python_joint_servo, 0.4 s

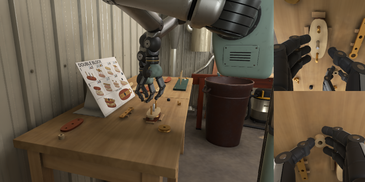R joints 106 15 -125 98 -58 13 -23, 507 -81 56, -4 0 -100, -97 -25 4, 17, tips 0 -17 145, 23 13 146, 0 17 147, -23 13 146. L joints 108 17 -109 119 -69 8 24, 404 37 121, -1 0 -100, 97 23 -1, 33, tips 0 26 144, 23 -25 146, 0 -24 147, -23 -23 147. Torso joints 767. Base. Camera -8 820 361, 52 -82 -24, -85 -53 0
right.servo_j([1.848, 0.265, -2.177, 1.719, -1.021, 0.224, -0.402])
right.gripper.move(0.017)
right.move_thumb(0.000, -0.017, 0.145)
right.move_index(0.023, 0.013, 0.146)
right.move_middle(0.000, 0.017, 0.147)
right.move_ring(-0.023, 0.013, 0.146)
left.servo_j([1.880, 0.291, -1.909, 2.086, -1.209, 0.142, 0.427])
left.gripper.move(0.033)
left.move_thumb(0.000, 0.026, 0.144)
left.move_index(0.023, -0.025, 0.146)
left.move_middle(0.000, -0.024, 0.147)
left.move_ring(-0.023, -0.023, 0.147)
torso.move(0.767)
base.move(0.000, 0.000, 0.000)

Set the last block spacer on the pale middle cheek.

right.servo_j([1.957, 0.263, -2.052, 1.961, -1.091, 0.246, -0.168])
right.gripper.move(0.002)
right.move_thumb(0.000, -0.013, 0.143)
right.move_middle(0.000, 0.012, 0.145)
left.servo_j([1.896, 0.513, -2.023, 2.032, -1.188, 0.134, 0.137])
left.move_thumb(0.000, 0.026, 0.145)
left.move_index(0.023, -0.024, 0.146)
left.move_middle(0.000, -0.024, 0.146)
left.move_ring(-0.023, -0.024, 0.146)
